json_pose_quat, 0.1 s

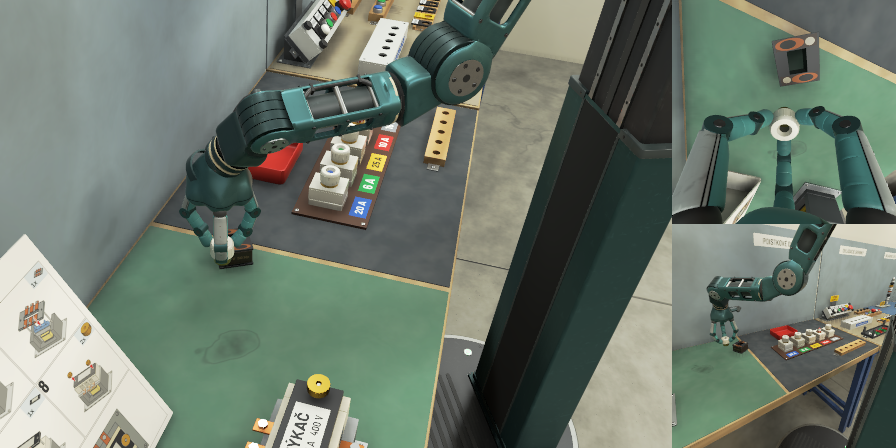R 530 52 85, 1 0 -100, -84 54 0, 31, tips 0 -23 151, 21 12 152, -21 12 152. Base. Camera 547 826 749, -19 -76 -62, -98 18 8
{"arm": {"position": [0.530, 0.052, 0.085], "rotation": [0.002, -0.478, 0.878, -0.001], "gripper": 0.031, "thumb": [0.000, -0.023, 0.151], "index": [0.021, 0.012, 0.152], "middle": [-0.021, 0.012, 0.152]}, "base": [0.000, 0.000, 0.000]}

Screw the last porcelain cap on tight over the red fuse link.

{"arm": {"position": [0.500, 0.011, 0.096], "rotation": [-0.003, -0.444, 0.896, 0.001], "gripper": 0.016, "thumb": [0.000, -0.016, 0.148], "index": [0.008, 0.005, 0.146], "middle": [-0.008, 0.005, 0.146]}}
